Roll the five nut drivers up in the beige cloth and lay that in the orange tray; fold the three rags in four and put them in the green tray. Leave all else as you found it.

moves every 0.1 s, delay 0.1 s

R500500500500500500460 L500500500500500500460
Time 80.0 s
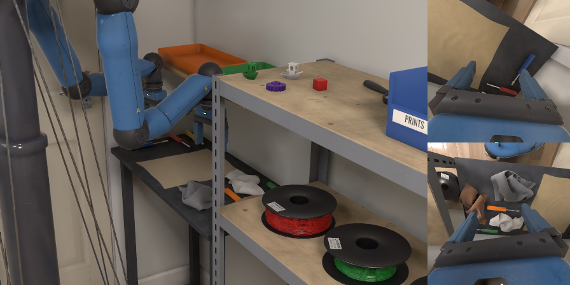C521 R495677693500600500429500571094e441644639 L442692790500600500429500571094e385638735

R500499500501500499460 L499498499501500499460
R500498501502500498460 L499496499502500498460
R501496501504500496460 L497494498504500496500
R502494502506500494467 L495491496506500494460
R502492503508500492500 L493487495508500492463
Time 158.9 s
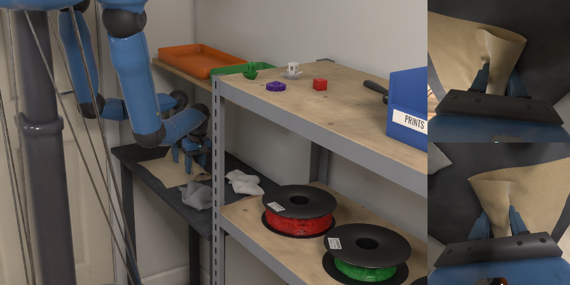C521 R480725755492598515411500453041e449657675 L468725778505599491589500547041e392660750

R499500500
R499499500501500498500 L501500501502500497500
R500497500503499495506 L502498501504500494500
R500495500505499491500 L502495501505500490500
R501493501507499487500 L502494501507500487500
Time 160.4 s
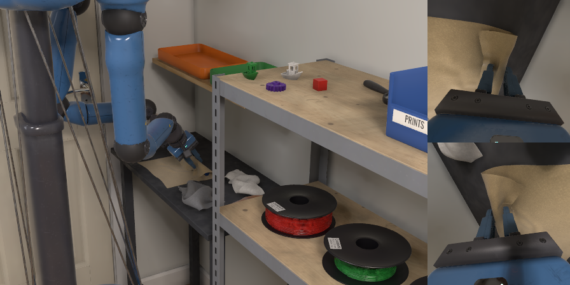C521 R482717757547576544432564464020e438661653 L471717779561576520568436536022e361657737

R501499501503500494506 L500499500503500493496
R500500500501500498506
R500500500500500500506 L500500500500500500496
R500501500500500500506 L500500500
R500500500500500500506 L500500500500500500496
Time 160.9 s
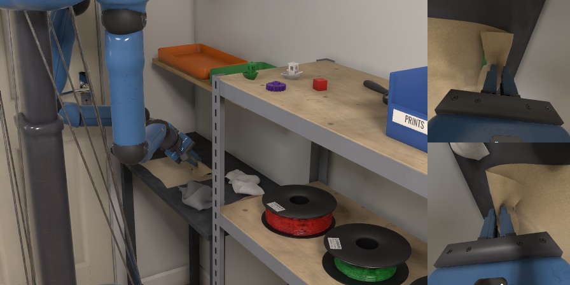C521 R482717757554570548437571467010e438661651 L471716779568570524562429533014e359656736

R500500499500500500506
R500500500500500500506 L500500500500500500497
R500500500500500500506
R500499500500500500520 L500500500500500500525
R499498499 L499498500
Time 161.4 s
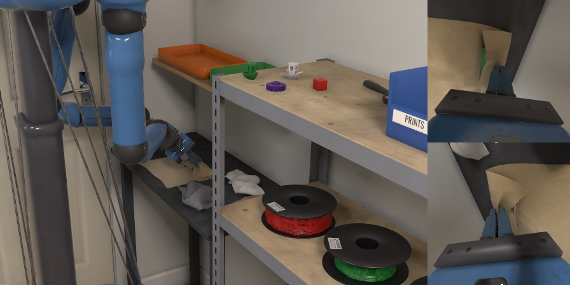C521 R482717757554570548438571467007e438661651 L471717779568570524562429533003e359656736

R498495498 L497495499
R496491495500500501500 L493491499499499500500
R495488492501501502500 L490487500498498500500
R495488490502503504500 L489488500496496501500
R495491490502506508500 L488492499493492502500
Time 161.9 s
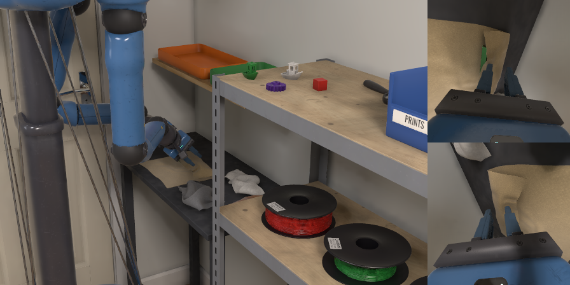C521 R481713754553570548436570469027e438660647 L467712779567571523562430536028e356655734

R495495490503508511500 L488495500490489502500
R495498491504509512500 L488498500488488502500
R495499491504509513500 L488499500488487503500
R494498491505509513500 L487499499488487503500
R494498490505509513500 L487499499488487502500
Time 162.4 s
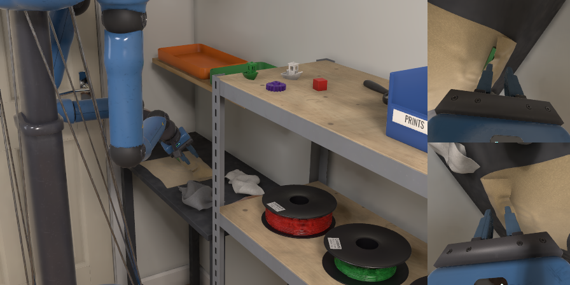C521 R478710749544578546418555485027e436660643 L461710779558578522554443562028e354654732

R493499491504510512500 L488500498489487502500
R492501492504512511500 L489501497490486501500
R491502492504513511500 L489502496490485501500
R490503493503514510500 L489503495490485500500
R489504493503515510500 L489503494491485500500
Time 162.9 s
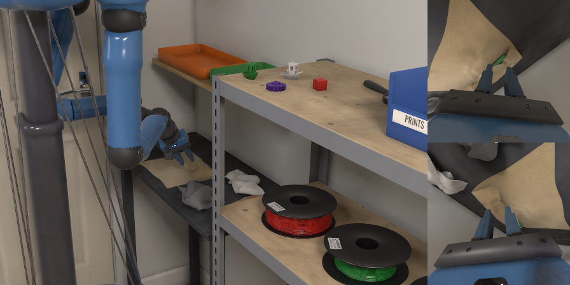C521 R473711744536583544407536509027e436660640 L454711777551584520535459584028e352653731

R489504493504515510500 L489503494492485500500
R489504492504515509500 L489504493492485500500
R489503493503514509500 L489504493491485500500
R489503493503514510500 L489503494491485500500
R489503493504515510500 L490503494491485500500
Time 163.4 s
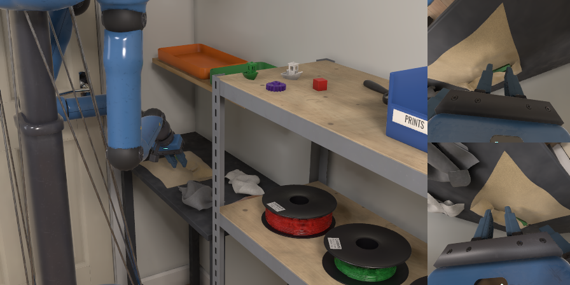C521 R467713740532586540409517537027e436659638 L448713774545587519508475596028e348652731

R488503493504515510500 L490503494491484500500
R488504493503515510500 L489503493491484500500
R489504493503515509500 L489504493491485500500
R489503494504514509500 L489504494492485500500
R489503494504514510500 L489503494492485499500
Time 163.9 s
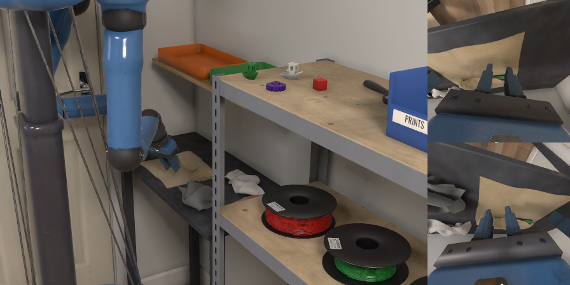C521 R460715736527589537422498563027e437659635 L442715770539590517478492597028e345650731

R489503493503514510500 L489503493491485499500
R489503493503514509500 L490503494491486500500
R491503495503511507500 L493503495493489500500
R494502497502507505500 L495502496496492500500
R497501499501504503500 L497501498498496500500
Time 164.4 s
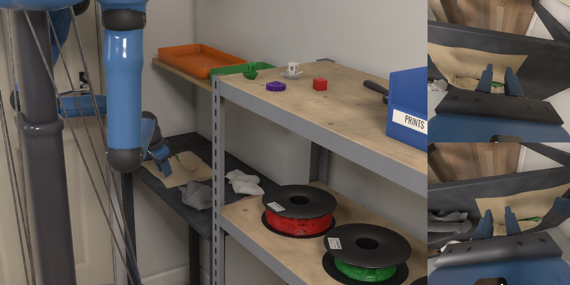C521 R455716733522590537441482579027e437658632 L437717767536592513454506589028e342648729

R499500500
L499500500
hold
hold
R500501500499500500500 L501500500500500501500
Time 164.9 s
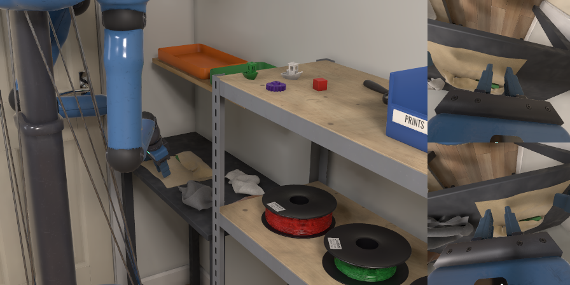C521 R454717733521591537444481580027e437658632 L436717767536592513452506588028e342648729

R501502500497501499500 L501502501500499501500
R501504501495501498500 L501504502501499501500
R501505503493501497500 L501506503502499502500
R501507503492501497500 L501507503502499503500
R502507504492501497500 L502507503502499503500
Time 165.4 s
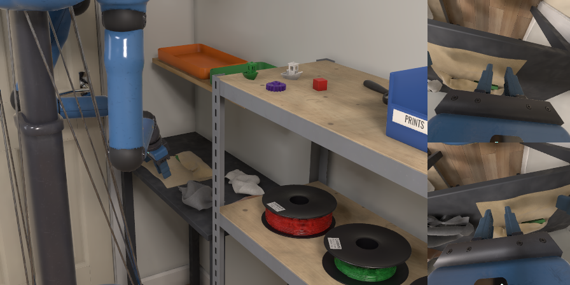C521 R455719734525593528444490582027e438659638 L436719768533593515451503587028e344650731

R502509503493501497500 L502508503501499502500
R501510502495500498500 L501510502501499502500
R500509501497500499500 L501509501
R500507501 L501507501
R500504501 L500504501
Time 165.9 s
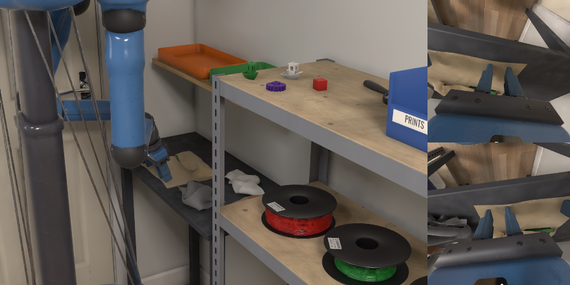C521 R456724735529594519445500584027e439660645 L437724769530594518449500586028e346651733

hold
hold
hold
R501501500
R501502500 L500501500
R501502500
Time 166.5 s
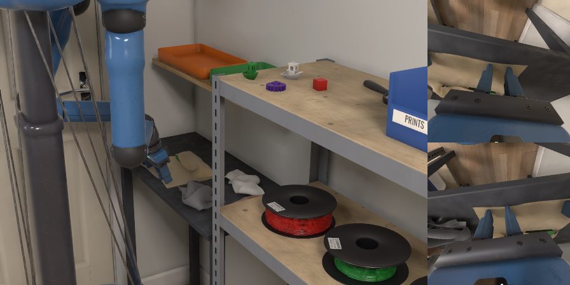C521 R456725735529594519445500584027e438660645 L437725769530594518449500586028e346651733

hold
R500502501
hold
R501502500 L501501500
hold
hold
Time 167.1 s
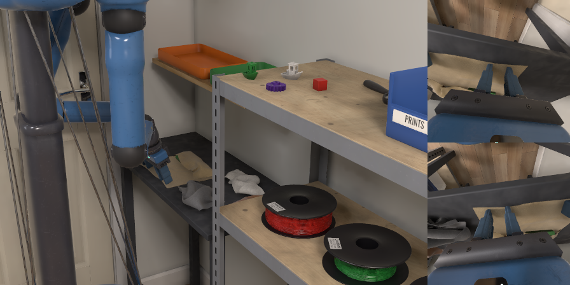C521 R456725735529594519445500584028e438660645 L437725769530594518449500586028e346651734

R501502500500500500494 L500501500500500500494
R500502501
hold
hold
hold
L500501500500500500494
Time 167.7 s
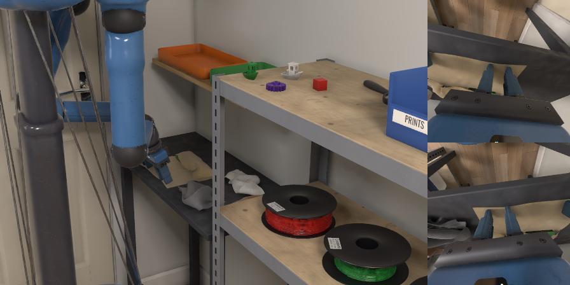C521 R456725735529594518445501584028e438660645 L437725769530594518449500586022e346651734

hold
L500501500500500500494
R500502500501500500494
L500501501499500501497
R500502500500500500494
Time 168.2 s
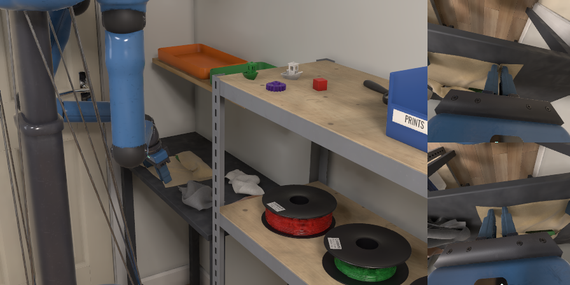C521 R456725735529594519445500584016e439660645 L437725769530594518449500586005e347651733

L500501500500500500497
R500502501500500501497 L500501500
hold
R500502501500500500497
hold
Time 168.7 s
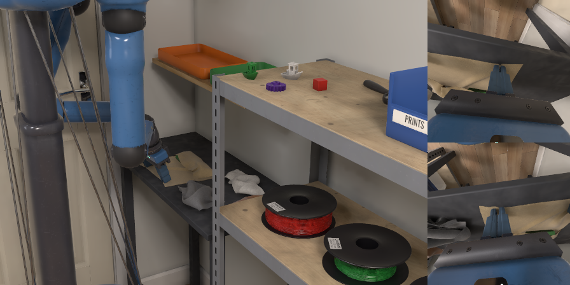C521 R456725735529594519445500584000e438660645 L437725769530594517449500586002e347651734

L500502501500500500504
hold
R500503500
L500501500
hold
R500502500 L500502501
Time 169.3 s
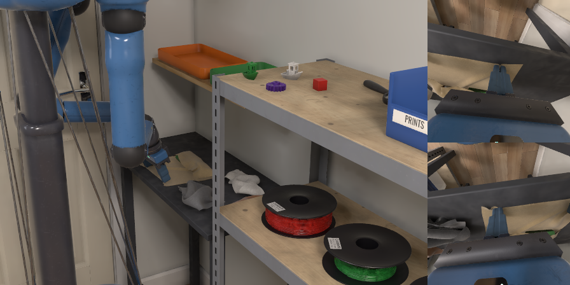C521 R456725735529594519445500584000e438660645 L437725769530594517449500586002e346651734

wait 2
R500503500
L500501501
hold
R500502500
L500502501
hold
R500503500
hold
L500501500
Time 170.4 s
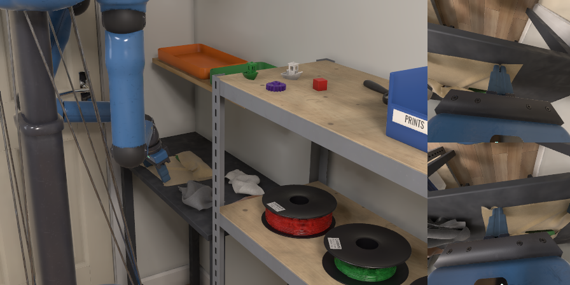C521 R456725735529594519445500584000e438660645 L437725769530594517449500586002e347651733

hold
R500502500 L500502501
hold
hold
hold
R500503500
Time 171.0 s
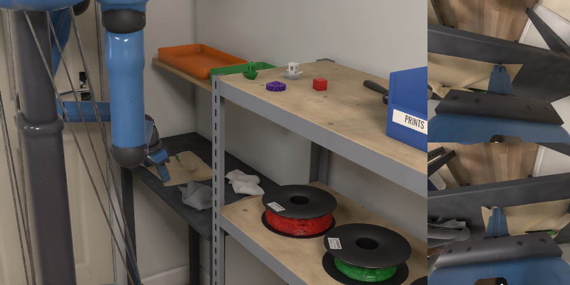C521 R456725735529594519445500584000e438660645 L437725769530594517449500586002e346651733

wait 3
R500502500
hold
L500501501
R500503500
hold
L500502500
R500502500
hold
hold
R500503501 L501502500
R499503502 L501501499
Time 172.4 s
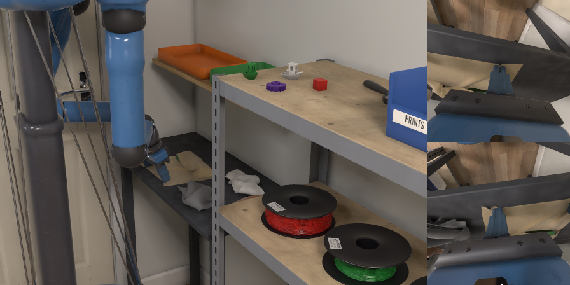C521 R456725735529594518445500584000e438660645 L437725769530594518449500586002e346651734

R499502503 L502501498
R498502503 L502502498
R498503503 L502502498
R499503503 L502502497
R499502502 L502502497
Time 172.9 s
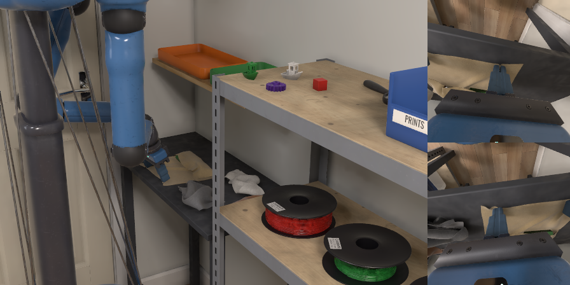C521 R455725737529594518445501584000e439660647 L438725768530594518449500586002e346651735

R499503502
R499503502 L501502499
L501502499
hold
R500503501
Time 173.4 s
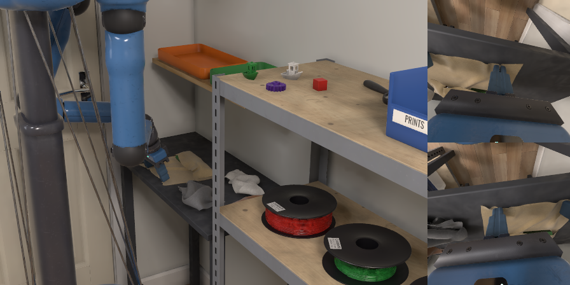C521 R455725737529594518445501584000e439660647 L438725767530594518449500586002e346652736

hold
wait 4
R500501501500500502500
R500499502499500503500
R500497502499500504500
R500496501499500503500
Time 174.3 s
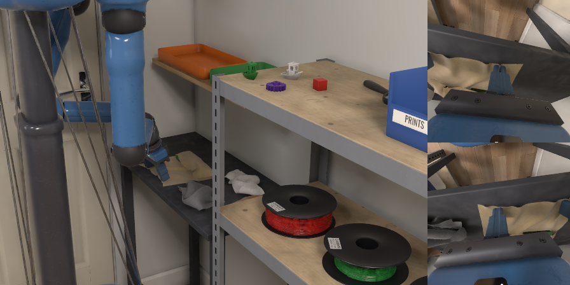C521 R455724738525595517445499584000e438661648 L438725767530594518449500586002e346652736

R500497500499500502500
hold
hold
hold
R501500501499500501536
R502500503498500503500
